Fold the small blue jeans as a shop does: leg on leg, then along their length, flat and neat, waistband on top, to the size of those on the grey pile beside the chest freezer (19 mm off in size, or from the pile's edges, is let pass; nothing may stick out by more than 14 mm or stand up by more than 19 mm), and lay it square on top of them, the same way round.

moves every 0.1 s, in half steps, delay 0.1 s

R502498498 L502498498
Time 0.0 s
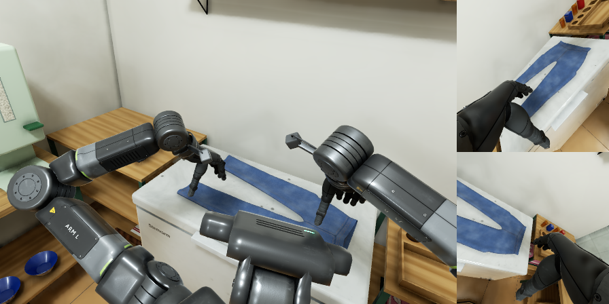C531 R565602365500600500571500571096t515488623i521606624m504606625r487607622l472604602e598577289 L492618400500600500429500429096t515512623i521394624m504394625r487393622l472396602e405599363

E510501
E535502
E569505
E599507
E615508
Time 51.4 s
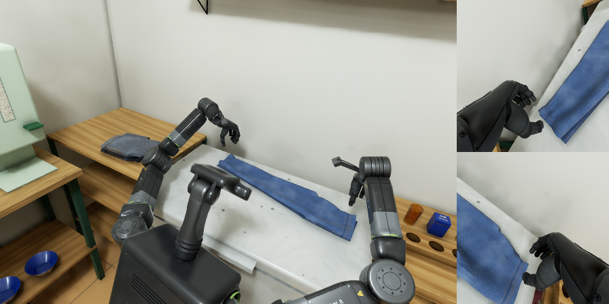C531 R620650433500600500548500588043t515518624i521576625m504576625r487577622l473579610e599637342 L510652524503600505415505448044t515483625i521424625m504424625r488423622l472421610e437651473

L498502497510528500500
L496504498511530502500
L496504498513530501500
L496508498512532499500
L495510496512534499500
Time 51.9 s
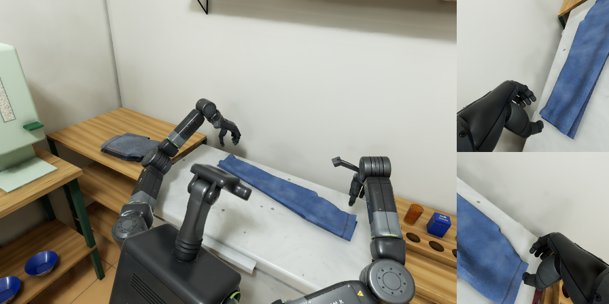C531 R620650433500600500548500588043t515518624i521576625m504576625r487577622l473579610e599637342 L510653524504599513405508470044t515483625i521424625m504424625r488423622l472421610e436652474

L495514496512536499500
L495516496513538498500
L494520499512538497500
L494522499512536497500
L494524499511536495500
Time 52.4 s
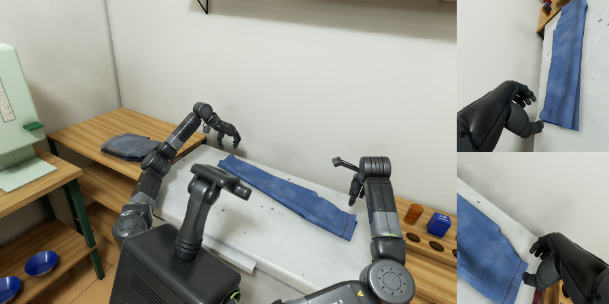C531 R620650433500600500548500588043t515518624i521576625m504576625r487577622l473579610e599637342 L509657524511597521401510502044t515483625i521424625m504424625r488423622l472421610e434657474

L494524499509536496500
L494528499505534497500
L496528498501534497500
L496530498499532498500
L497528499499530498500
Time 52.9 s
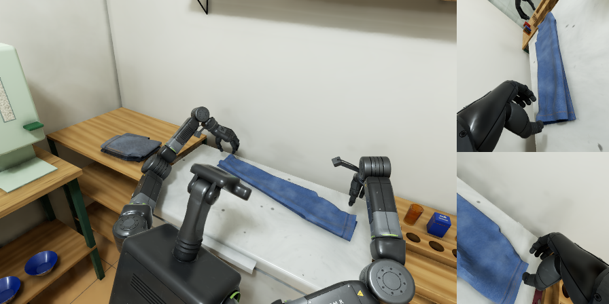C531 R620650433500600500548500588043t515518624i521576625m504576625r487577622l473579610e599637342 L508664524521595523406513532044t515483625i521424625m504424625r488423622l472421610e435661475

L497526499499526498500
L497524499499524498500
L496524498499522498500
L496520498499518498500
L496512498499512498500
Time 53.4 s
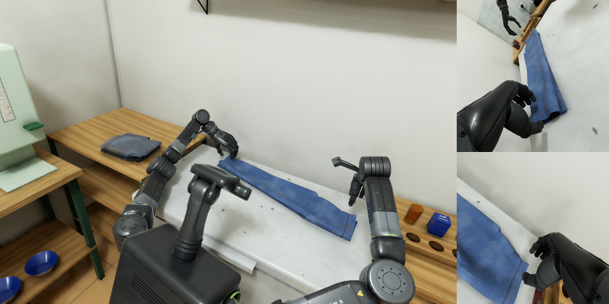C531 R620650433500600500548500588043t515518624i521576625m504576625r487577622l473579610e599637342 L508671524527595516416515552044t515483625i521424625m504424625r488423622l472421610e440661474

L499502498500504500500
hold
hold
hold
Le497492502
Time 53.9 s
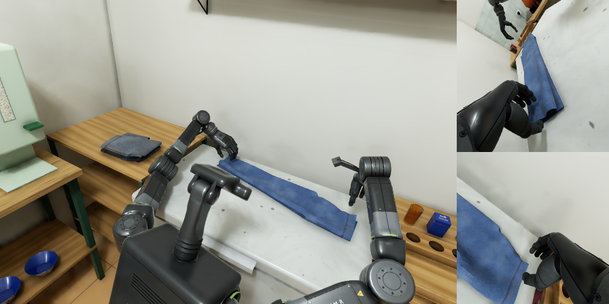C531 R620650433500600500548500588043t515518624i521576625m504576625r487577622l473579610e599637342 L508673525528595515419515556044t515483625i521424625m504424625r488423622l472421610e442661474

Le491484501
Le488480501
Le491476497
Le492476498
Le492476496
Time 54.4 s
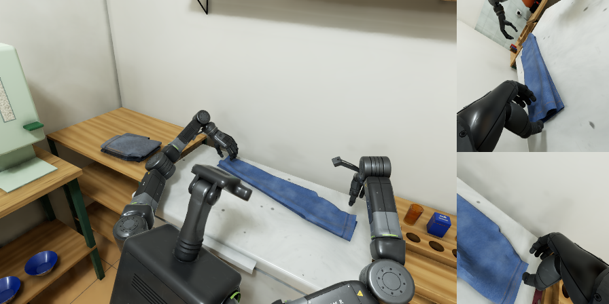C531 R620650433500600500548500588043t515518624i521576625m504576625r487577622l473579610e599638342 L508673525527595515419515556044t515483625i521424625m504424625r488423622l472421610e439658474

Le496476498
Le497476495
Le499476496
Le502476496
Le505478497
